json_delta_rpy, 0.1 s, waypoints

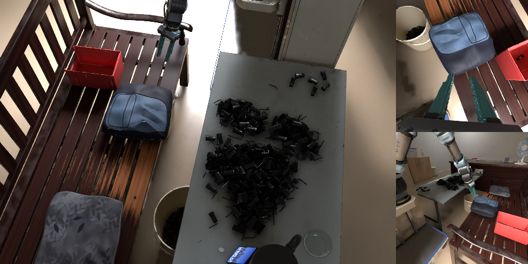R 584 -475 642, 39 -21 -90, -44 -90 1, 36. Camera 1725 -94 2080, -48 -10 -87, -19 98 0

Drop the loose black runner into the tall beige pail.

{"arm": {"position": {"x": -2.0, "y": 78.8, "z": 1.0}, "rotation": {"roll": 0.4, "pitch": 0.6, "yaw": 10.0}}}
